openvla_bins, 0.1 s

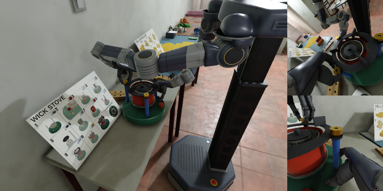R 79 3 1051, -48 85 23, -60 -51 62, 76, tips 16 1 124, 23 92 126, 6 92 125, -10 41 66, -21 39 59. L -107 -87 951, 4 81 59, -81 37 -45, 25, tips 16 -26 125, 24 -66 125, 7 -67 126, -10 -42 57, -22 -41 52. Base. Camera 700, -4 -80 -59

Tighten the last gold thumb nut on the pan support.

128 128 128 128 128 128 199 128 128 128 128 128 128 128 128 128 128 128 128 128 128 128 128 128 128 125 97 106 83 128 128 128 128 128 128 128 128 128 128 128 128 128 128 128 128 128 128
